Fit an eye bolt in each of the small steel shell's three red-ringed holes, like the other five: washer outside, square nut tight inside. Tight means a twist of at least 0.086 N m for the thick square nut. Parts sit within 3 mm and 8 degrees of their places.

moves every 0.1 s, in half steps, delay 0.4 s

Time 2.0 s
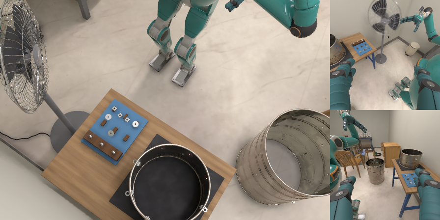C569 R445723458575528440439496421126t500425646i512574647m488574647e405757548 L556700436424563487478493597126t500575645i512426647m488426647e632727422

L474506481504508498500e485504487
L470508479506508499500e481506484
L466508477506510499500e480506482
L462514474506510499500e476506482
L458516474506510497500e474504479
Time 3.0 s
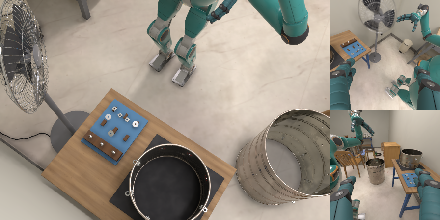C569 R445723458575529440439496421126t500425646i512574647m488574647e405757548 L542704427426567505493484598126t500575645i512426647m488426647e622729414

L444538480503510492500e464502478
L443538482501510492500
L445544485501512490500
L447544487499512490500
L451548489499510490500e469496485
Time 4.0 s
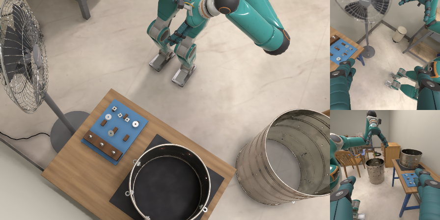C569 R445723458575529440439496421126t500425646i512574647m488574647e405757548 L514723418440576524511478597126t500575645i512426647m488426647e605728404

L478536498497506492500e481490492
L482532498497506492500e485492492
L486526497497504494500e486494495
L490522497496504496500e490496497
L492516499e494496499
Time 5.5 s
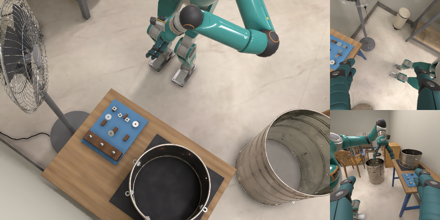C569 R445723458575529440439497421126t500425646i512574647m488574647e405757548 L501743416455586526520482596126t500573646i512428647m488428647e594724400

R500498496 L491508493498496496500t500494500i500511500m500511500
R500498496502502500500 L491508493498496496500t500494500i500511500m500511500
R500498496502502500500 L489508493498496496500t500493500i500511500m500511500
R500498496504502502500 L489510491498496496500t500492500i500511500m500511500
R500500496504504502500 L489512491498496496500t500492500i500512500m500512500
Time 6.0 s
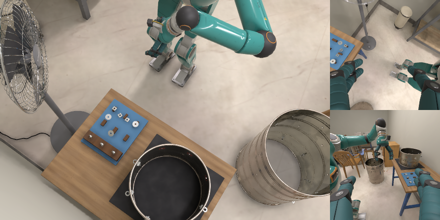C569 R445723458574531440437498422126t500425646i512574647m488574647e404755548 L499745415457587524518482597094t500558646i512447647m488447647e591725399

R502500496504504502500 L487512491499496494500t500491500i500512500m500512500
R502498496504502500500 L485512490499496494500t500491500i500512500m500512500
R501498494504502500500 L485512488497494494500t500491500i500512500m500512500
R501498494504504502500 L485516488497494494500t500489500i500513500m500513500
R501498494504504502500 L483514488499494494500t500488500i500506500m500506500
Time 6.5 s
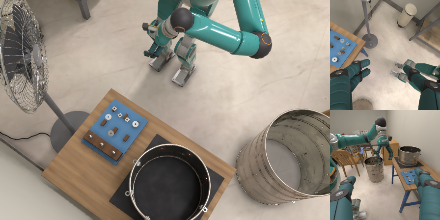C569 R445722456572533439436499423126t500425646i512574647m488574647e403753547 L496747413460589522514482597070t500549646i512461647m488461647e588725398

R501498494504502502500 L485514490499496494500t500487500i500506500m500506500
R501498494504502500500 L485512490496496496500t500487500
R502498496504504500500 L485512490498496496500t500496499i500505499m500505499
R502498496504504502500 L487512491499496494500t500489496i500510497m500510497
R500498496504502502500 L489510491499496494500t500497500i500500499m500500499
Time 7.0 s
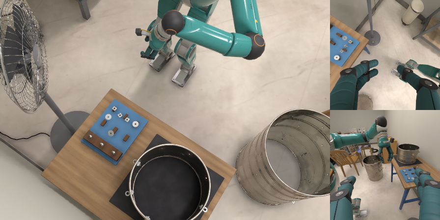C569 R445722455570536438434501425126t500425646i512574647m488574647e402751547 L492751410464592518508483598038t500534646i512478647m488478647e582726397

R500498496504502502500 L489510491498496496500i500497501m500497501
R500498496 L489510493498496498500
R500500496502502500500 L490508495498496496500
R500500496502502500500 L492506495498496496500i500499500m500499500
R500498496502502500500 L493506493
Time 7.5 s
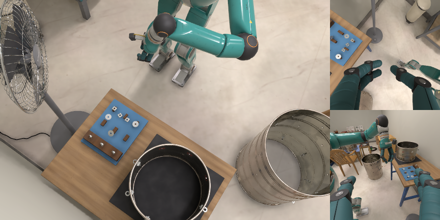C569 R446722454568540438432503427126t500425646i512574647m488574647e401747545 L488754407469594516503485599017t500519645i512485645m488485645e576726397

L493506493498498498500
R502498498502500502500 L492506495
R500500498502500502500 L494504497500498498500
R500500498502502500500 L496504498
hold
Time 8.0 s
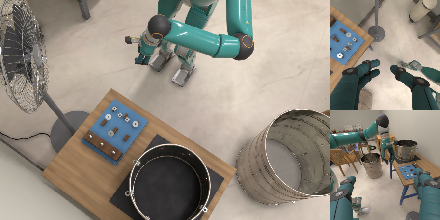C569 R446722453566542438430504428126t500425646i512574647m488574647e400746545 L486756405471595514500486599022t500521646i512481647m488481647e573726397

hold
hold
hold
hold
hold
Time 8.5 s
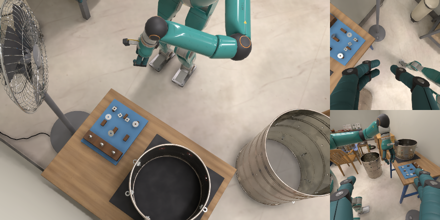C569 R446721452565543438430504429126t500425646i512574647m488574647e400745544 L484757404472595513499486599022t500520646i512481647m488481647e571726397

hold
B501501500
B504505499
B509510498
B514515496
B518520495
B522524494
B525528494
B528531493
B530534492
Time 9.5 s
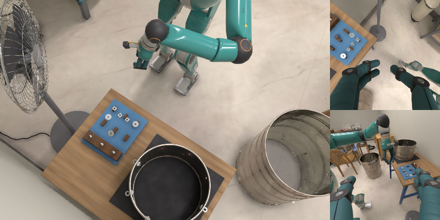C569 R446721448565543437429504429126t500425646i512574647m488574647e401745540 L485757400472595513499486599022t500521646i512481647m488481647e571726391

B532535491
B533536491
B534537491
B533537492
B532535492
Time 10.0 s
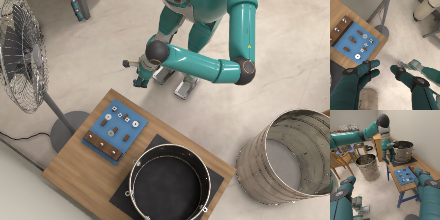C569 R449721430563543436428504431126t500425646i512574647m488574647e406745523 L486757381473595514502486599022t500521646i512481647m488481647e572726370

B530533492
B528530492
B525528493
B521524495
B517519496
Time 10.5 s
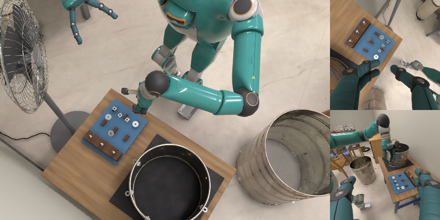C569 R451721404561543434425504434126t500425646i512574647m488574647e412745497 L486757354473595515505486599022t500521646i512481647m488481647e572726338

B513514497
B509510497
B505505498
hold
hold
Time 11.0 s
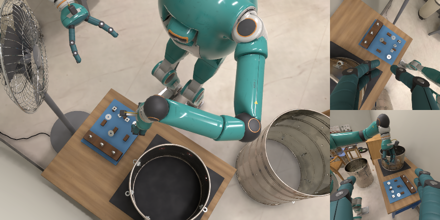C569 R452721388560543432424504435126t500425646i512574647m488574647e414745484 L486757337473595516507486599022t500520646i512481647m488481647e572726321

hold
hold
hold
hold
hold
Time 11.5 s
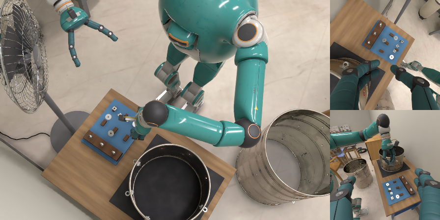C569 R452721387559543432423504436126t500425646i512574647m488574647e415745483 L485757335474595516508486599022t500520646i512481647m488481647e571726320

hold
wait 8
R501510492508504503500t500506500i500494500m500494500 L492512495498498498500
R502522482516510506500t500512500i500488500m500488500 L483526490497496494500
R503536470523516506500t500511500i500489500m500489500 L472540483495492489500
R504546462529522509500t500509499i500490499m500490499 L464550478495490487500
